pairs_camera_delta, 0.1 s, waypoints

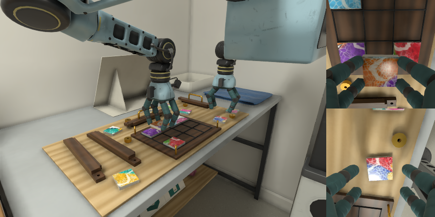R 240 -9 786, 1 94 34, 83 18 -53, 58, tips 19 -37 131, 19 37 131, -19 37 131, -19 -37 131. L -8 44 617, 1 94 33, 71 23 -67, 44, tips 19 30 131, 19 -31 131, -19 -31 131, -19 30 131. Base. Camera 332, -1 -94 -34

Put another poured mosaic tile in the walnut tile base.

R: position x=+1 y=+3 z=+1 rotation rx=-0.1 ry=+0.0 rz=-0.1 grip=+1 thumb thumb_x=+0 thumb_y=+0 thumb_z=+0 index index_x=+0 index_y=+0 index_z=+0 middle middle_x=+0 middle_y=+0 middle_z=+0 ring ring_x=+0 ring_y=+0 ring_z=+0 | L: position x=+2 y=-15 z=+43 rotation rx=+0.7 ry=+1.6 rz=+0.2 grip=-14 thumb thumb_x=+0 thumb_y=-12 thumb_z=-3 index index_x=+0 index_y=+21 index_z=-5 middle middle_x=+0 middle_y=+19 middle_z=-5 ring ring_x=+0 ring_y=-18 ring_z=-5 | base forward=+0 left=+0 turn_left=+0.0
